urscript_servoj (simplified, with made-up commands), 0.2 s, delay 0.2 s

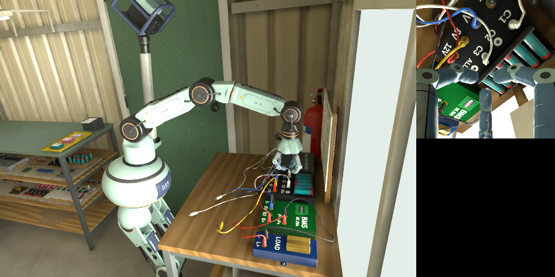R joints -2 53 51 0 70 -8, 660 21 117, -1 0 -100, 99 17 -1, 24, tips 0 -20 133, 18 10 132, -18 10 132. Torso joints 299. Base. Camera 714 -1019 711, -33 86 -39, 94 32 -9
servoj([-0.0294, 0.9324, 0.8858, 0.0011, 1.2230, -0.1376])
rq_move(212)
set_thumb([0.000, -0.020, 0.133])
set_index([0.018, 0.010, 0.132])
set_middle([-0.018, 0.010, 0.132])
set_torso([0.299])
set_base([0.000, 0.000, 0.0000])

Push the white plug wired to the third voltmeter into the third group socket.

servoj([-0.0295, 0.9377, 0.8898, 0.0015, 1.2146, -0.1375])
rq_move(229)
set_thumb([0.000, -0.015, 0.133])
set_index([0.014, 0.008, 0.132])
set_middle([-0.014, 0.007, 0.132])
set_base([0.000, 0.000, 0.0001])
